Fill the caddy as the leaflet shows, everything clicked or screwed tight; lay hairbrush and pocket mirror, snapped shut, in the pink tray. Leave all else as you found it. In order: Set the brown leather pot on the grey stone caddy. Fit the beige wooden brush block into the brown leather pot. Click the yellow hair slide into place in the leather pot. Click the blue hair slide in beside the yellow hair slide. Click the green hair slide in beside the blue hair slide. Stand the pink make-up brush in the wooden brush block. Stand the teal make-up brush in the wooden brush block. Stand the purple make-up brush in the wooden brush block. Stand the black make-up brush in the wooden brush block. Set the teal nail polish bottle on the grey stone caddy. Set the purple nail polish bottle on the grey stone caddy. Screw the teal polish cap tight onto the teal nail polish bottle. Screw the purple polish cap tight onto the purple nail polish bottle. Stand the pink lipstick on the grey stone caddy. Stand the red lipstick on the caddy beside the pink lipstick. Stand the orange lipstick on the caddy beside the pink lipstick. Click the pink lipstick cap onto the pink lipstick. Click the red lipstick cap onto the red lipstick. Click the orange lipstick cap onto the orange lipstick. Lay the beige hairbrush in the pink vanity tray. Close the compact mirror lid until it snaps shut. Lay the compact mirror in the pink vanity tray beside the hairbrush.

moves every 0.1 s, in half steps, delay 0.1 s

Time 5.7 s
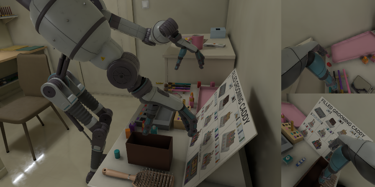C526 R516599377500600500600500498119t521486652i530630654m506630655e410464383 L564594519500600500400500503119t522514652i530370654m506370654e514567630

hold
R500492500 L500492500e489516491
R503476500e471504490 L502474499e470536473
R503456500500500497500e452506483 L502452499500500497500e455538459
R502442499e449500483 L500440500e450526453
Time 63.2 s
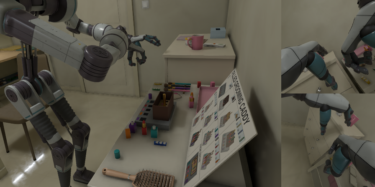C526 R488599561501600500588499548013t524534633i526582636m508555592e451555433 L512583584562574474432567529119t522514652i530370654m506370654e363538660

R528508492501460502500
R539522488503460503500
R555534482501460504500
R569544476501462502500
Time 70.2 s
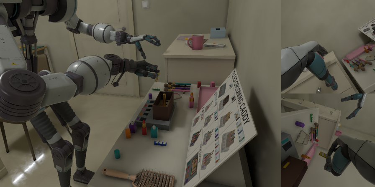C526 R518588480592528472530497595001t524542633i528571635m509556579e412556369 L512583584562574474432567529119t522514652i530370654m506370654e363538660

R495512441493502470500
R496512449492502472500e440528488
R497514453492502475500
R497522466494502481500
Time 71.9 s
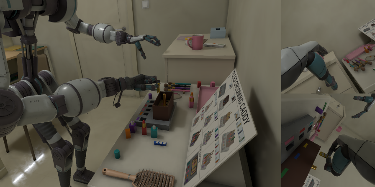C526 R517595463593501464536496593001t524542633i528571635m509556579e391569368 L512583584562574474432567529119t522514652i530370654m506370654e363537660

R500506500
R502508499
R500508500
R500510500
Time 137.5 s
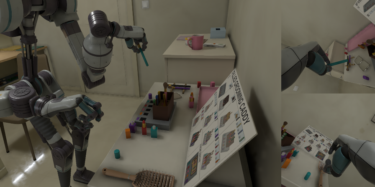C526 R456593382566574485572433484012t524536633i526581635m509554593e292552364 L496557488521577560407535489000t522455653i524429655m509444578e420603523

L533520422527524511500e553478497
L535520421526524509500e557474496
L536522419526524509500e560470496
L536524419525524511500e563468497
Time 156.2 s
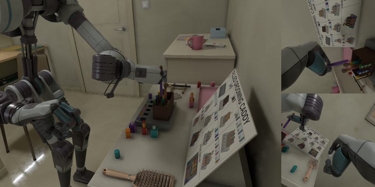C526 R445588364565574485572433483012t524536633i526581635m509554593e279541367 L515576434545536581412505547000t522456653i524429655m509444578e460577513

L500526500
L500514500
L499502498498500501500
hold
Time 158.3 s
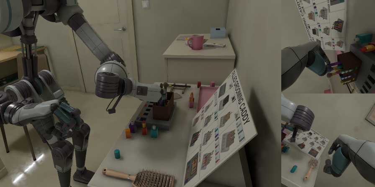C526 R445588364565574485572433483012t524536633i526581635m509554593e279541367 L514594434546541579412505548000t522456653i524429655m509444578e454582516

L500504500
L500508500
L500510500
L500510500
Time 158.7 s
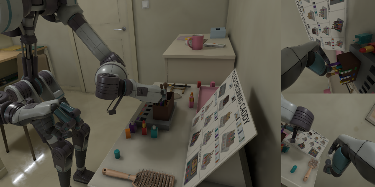C526 R445588364565574485572433483012t524536633i526581635m509554593e279541367 L515596434545541579412506547000t522456653i524429655m509444578e454583516

L500508500
L500510500
L500512500e504500505
L500510500
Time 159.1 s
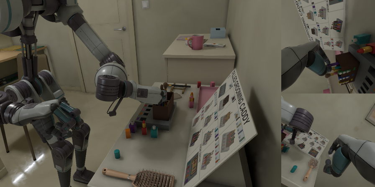C526 R445588365565574485572433483012t524536633i526581635m509554593e279541367 L515597434545541579412506547000t522454652i524430654m509444578e453583516

L500504500t500497499i501504499
L500502500t498505502i499496502m500502515
Lt499501502i500499502
Lt499499501i500501501
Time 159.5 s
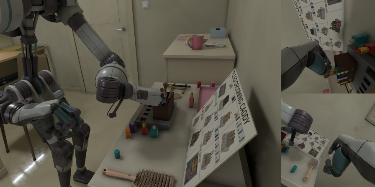C526 R445588365565574485572433483012t524536633i526581635m509554593e279541367 L515598434545541579412506547000t522452652i525433654m509446582e454583516

Lt500496500i501504500
L500502500t500498499i500503499
L500510500t500495499i501506498m500500498
L500512500t500492498i501508497m500501496
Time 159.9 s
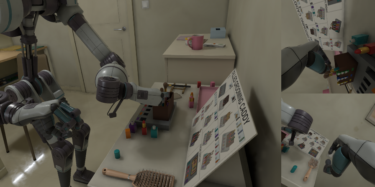C526 R445588365565574485572433483012t524536633i526581635m509554593e279541367 L515598434545541579412506547000t522452653i525434655m509446593e454583516

Lt500496499i500504499
Lt500497499m500500496
Lm500500497
L488494495i501503499m500499497e507494496
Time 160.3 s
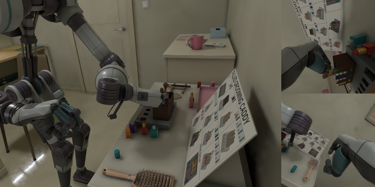C526 R445588365565574485572433483012t524536633i526581635m509554593e279541367 L515600434545541579412506547000t521451653i525435655m509447588e453583516

L469486485t501497499e517482489
L452474475e519476479
L442468468t500498499e486498468
L436470468e448522460
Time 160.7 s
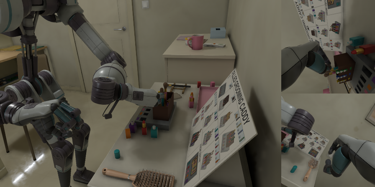C526 R446587365565574485572433483012t524536633i526581635m509554593e279541367 L509597432546541579412506548000t522451653i525435655m509446586e456580514

L437472469e431532459
L445470473e436526462
L451476476e443522464
L459480480e454514471
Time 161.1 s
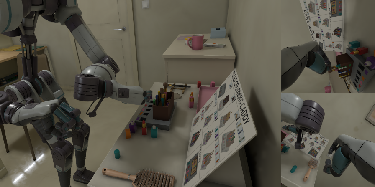C526 R445588364565574485572433483012t524536633i526581635m509554593e279541367 L497591425545542579412506547000t521452653i525435655m509446586e444585507

L467484483e464510476
L480490488e476506484
L488498495
L496498498
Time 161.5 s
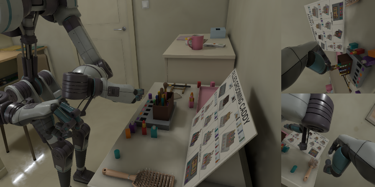C526 R445588364565574485572433483012t524536633i526581635m509554593e279541367 L490587422545541579412506547000t521452653i525435655m509446586e437588502

hold
hold
hold
Rt500500501i500500501
Rt500495507i499507509m499500508
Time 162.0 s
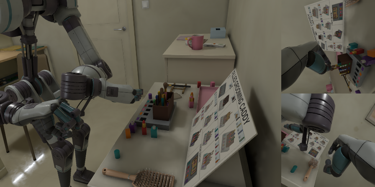C526 R445588365565574485572433483012t524536633i526581635m509554593e279541367 L489587422545541579412506547000t521452653i525435655m509446586e436588501

Rt500480518i499524519m498510533
Rt499466519i502539517m497543555
Rt500464511i504533507m498570548
Rt499473501i505521498m499561523
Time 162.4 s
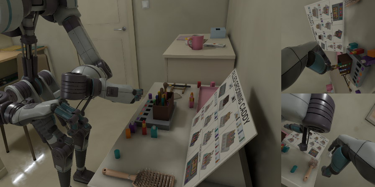C526 R445588365565574485572433483070t524508653i526617656m506580643e279541367 L489587422545541579412506547000t521452653i525435655m509446586e436588501

Rt498487498
Rt497493498m500512499
Rm500505500
hold
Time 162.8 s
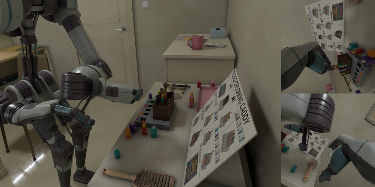C526 R445588365565574485572433483119t522488652i530628654m506629654e279541367 L489587422545541579412506547000t521452653i525435655m509446586e436588501

Rt500499500
Rt500508501i500497500m500496500 L502500509498500501500
Rt500510501i500494500m500492500 L505502530490502503500e507512533
R505500506503500500500t500508501i500492500m500490500 L507502557482502507500e516520565
R521498522510498502500t500506500i500493499m500495500 L512502582477504509500e522526591
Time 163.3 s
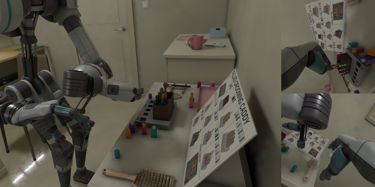C526 R445588364565574485572433483107t521495653i530622655m506625654e279541367 L490588425545545577412506548000t521452653i525435655m509446586e437589504

R539498540518496503500i500498499m500495500 L513504596472504510500e501538604
R555498553525494505500t500502500m500499500 L514506606469504513500e464552606
R562500558528494505500i500499500m500496500 L514504606468504512500e453548605
R563500559529494504500t500501500 L513504602471502509500e463536605
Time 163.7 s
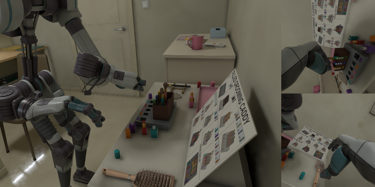C526 R454588374564577498574437476099t521499653i530618654m506619654e288539359 L492589445543564564413509549000t521452653i525435655m509446586e436597525

R562502560531494505500t500501500e576510462 L513504596474502509500e473524601
R562502560531494505500e568532482 L512506595472504510500e472520603
R563500562531492505500e563554497 L513504596472504510500e470516607
R564504566532492504500e564572511 L513506602472504510500e464512612
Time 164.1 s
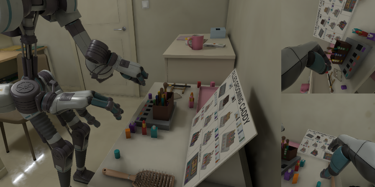C526 R467588387561578517578447466096t521500653i530616654m506617654e304541351 L495591464539579548414513549000t521452653i525435655m509446586e429603546

R569506570534492506500e570578517 L515506608471504512500e457506620
R574510571535492504500e580570514 L516508612466504513500e451500628
R575512573535492504500 L516508615466504513500e446492635
R575516573535494504500 L515508611468504512500e444482632
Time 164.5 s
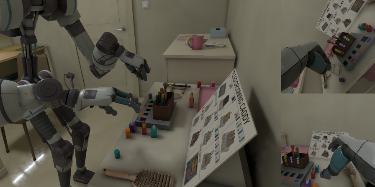C526 R481590402556573539582459460096t521500653i530616654m506617654e318556354 L498593485533590528414516549000t521452653i525435655m509446586e420605571

R574516571536494506500 L514506606469504510500
R572522573536492506500 L513508599471504512500
R572526570534492506500 L512508589472504510500
R571528568534494506500 L512506579477504509500
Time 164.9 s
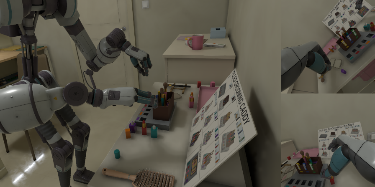C526 R496593418551563559585473455096t521500653i530616654m506617654e337565356 L500594506526596507414520548000t521452653i525435655m509446586e409600597

R568526565532494504500 L510506570480502507500
R562526560529494504500 L508504559483502504500
R555524556527496504500 L506506547485502504500
R546528545522496505500 L506502532490502503500
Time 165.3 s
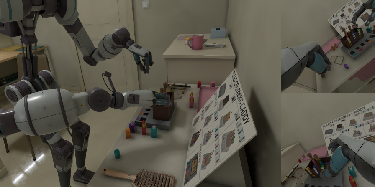C526 R510598432545550574588486455096t521500653i530616654m506617654e353573361 L502595519521597493414522547000t521452653i525435655m509446586e400593614

R535536536517498504500 L504502517
R522540520511500501500
R509542508506500500500
R501530502
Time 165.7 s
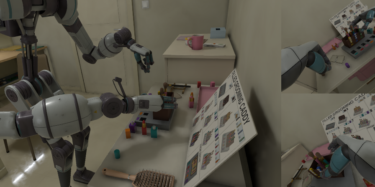C526 R516605439543542580589493455096t521500653i530616654m506617654e363576366 L502596522520597489414523546000t521452653i525435655m509446586e397590619

R500514500
hold
R502502499
hold
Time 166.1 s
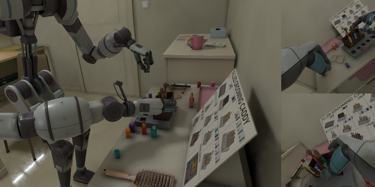C526 R516608440543542580589493456096t521500653i530616654m506617654e364577366 L502596522520597489414523546000t521452653i525435655m509446586e397590619

hold
R499502498
R497518500
R497534500
R498544501
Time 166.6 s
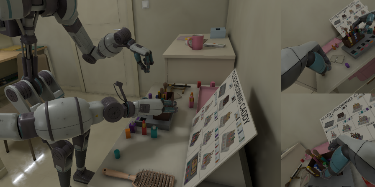C526 R516609439543542580589493455096t521500653i530616654m506617654e363577367 L502596522520597489414523546000t521452653i525435655m509446586e397590619

R500540500 L500500500
R500534500
R500526500
R500514500
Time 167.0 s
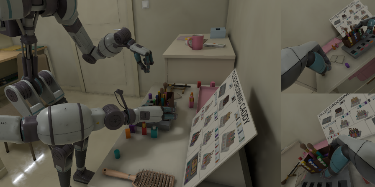C526 R516618439543541580589493456096t521500653i530616654m506617654e364579368 L502596522520597489414523546000t521452653i525435655m509446586e397590619

hold
hold
Rt500503500i500498500m500498500
Rt500506500i500495500m500495500
Rt500506500i500494500m500495500
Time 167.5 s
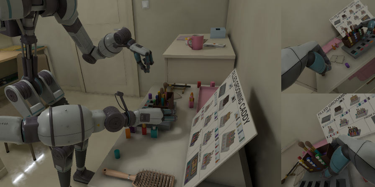C526 R516619439543542580589493455095t521501653i530616654m506616654e364579368 L502596522520597489414523546000t521452653i525435655m509446586e397590619

Rt500506500i500494500m500495500
Rt500505500i500494500m500495500
Rt500505500i500494500m500495500
Rt500505500i500495500m500495500
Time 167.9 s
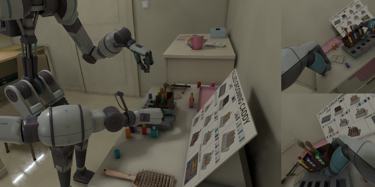C526 R516619439543542580589493455080t521508653i530608654m506609654e364579368 L502596522520597489414523546000t521452653i525435655m509446586e397590619

Rt500505500i500495500m500495500
Rt500505500i500495500m500495500
Rt500504500i500499500m500495500
Rt500499500m500499500
